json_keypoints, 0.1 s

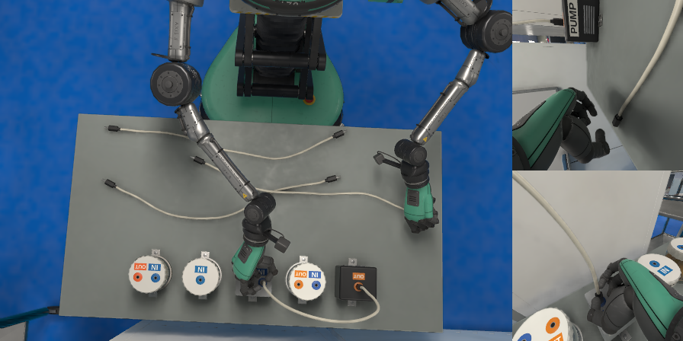R 744 -21 118, 48 46 -75, 69 -72 0, 8, tips 17 31 106, 18 63 108, 7 45 64, -10 43 57, -22 41 51. L 554 402 44, 23 69 -68, -95 31 0, 14, tips 17 -26 106, 17 -67 108, 6 -43 74, -10 -40 66, -22 -39 60. Base. Camera 677 -68 1474, -15 1 -99, -5 100 2
{"right": {"points": [686.3, -76.9, 207.3, 734.2, -11.4, 117.8, 753.4, -31.5, 117.7], "thumb": [17.4, 30.8, 106.5], "index": [18.1, 62.7, 107.7], "middle": [6.7, 44.6, 63.6], "ring": [-10.2, 43.0, 56.7], "little": [-22.1, 41.5, 51.3]}, "left": {"points": [526.6, 318.8, 126.2, 537.9, 407.3, 44.2, 570.0, 396.6, 44.2], "thumb": [17.5, -26.5, 106.4], "index": [17.2, -67.4, 107.7], "middle": [6.3, -43.2, 74.4], "ring": [-10.1, -40.5, 66.2], "little": [-21.5, -39.1, 59.7]}, "base": [0.0, 0.0, 0.000]}

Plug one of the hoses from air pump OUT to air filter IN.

{"right": {"points": [682.4, -80.4, 207.0, 734.9, -10.6, 123.5, 754.1, -30.7, 123.4], "thumb": [17.5, 30.6, 106.5], "index": [18.0, 62.9, 107.6], "middle": [6.6, 43.0, 70.8], "ring": [-10.3, 41.7, 62.3], "little": [-21.1, 40.0, 55.3]}, "left": {"points": [526.4, 319.0, 125.6, 537.5, 407.5, 43.5, 570.0, 396.7, 43.5], "thumb": [17.6, -26.4, 106.5], "index": [17.5, -67.5, 108.3], "middle": [6.3, -43.3, 73.9], "ring": [-10.1, -40.6, 66.2], "little": [-21.3, -39.2, 59.8]}, "base": [0.1, 0.1, 0.000]}
